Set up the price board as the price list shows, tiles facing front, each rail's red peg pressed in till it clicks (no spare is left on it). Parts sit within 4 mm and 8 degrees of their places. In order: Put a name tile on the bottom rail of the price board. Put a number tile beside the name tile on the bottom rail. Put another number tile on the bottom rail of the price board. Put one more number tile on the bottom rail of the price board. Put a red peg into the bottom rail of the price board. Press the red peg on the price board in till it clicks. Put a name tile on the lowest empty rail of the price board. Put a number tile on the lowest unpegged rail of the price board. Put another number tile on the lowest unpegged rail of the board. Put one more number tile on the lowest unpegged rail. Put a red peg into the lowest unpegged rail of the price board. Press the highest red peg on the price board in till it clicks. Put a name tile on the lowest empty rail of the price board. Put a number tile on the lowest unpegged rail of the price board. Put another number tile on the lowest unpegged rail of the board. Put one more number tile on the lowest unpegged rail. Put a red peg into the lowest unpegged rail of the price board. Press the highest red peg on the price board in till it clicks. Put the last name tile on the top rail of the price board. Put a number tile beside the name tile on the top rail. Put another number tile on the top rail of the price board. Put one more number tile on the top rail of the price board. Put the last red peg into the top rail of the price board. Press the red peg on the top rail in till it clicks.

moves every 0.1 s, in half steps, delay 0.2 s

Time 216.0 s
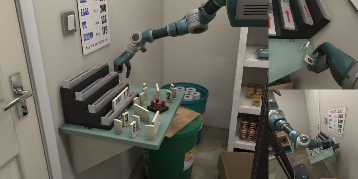C522 R477619593496600507409499458027t515518624i515576626m507543574r490540566l478539559e573546575

hold
R503500498
hold
hold
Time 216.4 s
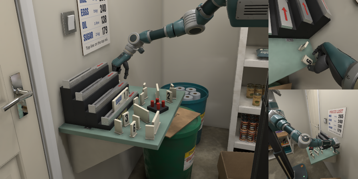C522 R476620594496600507409499458027t515518624i515576626m507543574r490540566l478539559e571546574

hold
hold
R502506499499500503500
R502516499496500505500
R502528499
